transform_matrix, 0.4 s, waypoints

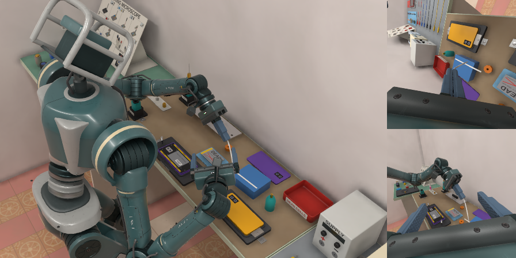R 300 -290 275, 58 81 -7, 81 -56 20, 110. L 441 -173 194, 6 -77 -64, -4 64 -77, 0. Base. Camera -321 -1067 1203, 44 63 -64, 82 -57 0
right matrix: -0.124 0.807 0.577 0.300 0.172 -0.556 0.813 -0.290 0.977 0.200 -0.070 0.275; gripper: 0.110
left matrix: -0.998 -0.039 0.057 0.441 -0.069 0.640 -0.765 -0.173 -0.006 -0.767 -0.641 0.194; gripper: 0.000
base: 0.000 0.000 0.000

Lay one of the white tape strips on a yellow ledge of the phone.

right matrix: -0.124 0.806 0.578 0.300 0.172 -0.556 0.813 -0.290 0.977 0.201 -0.070 0.275
left matrix: -1.000 -0.008 0.008 0.330 -0.011 0.648 -0.762 -0.048 0.000 -0.762 -0.648 0.184
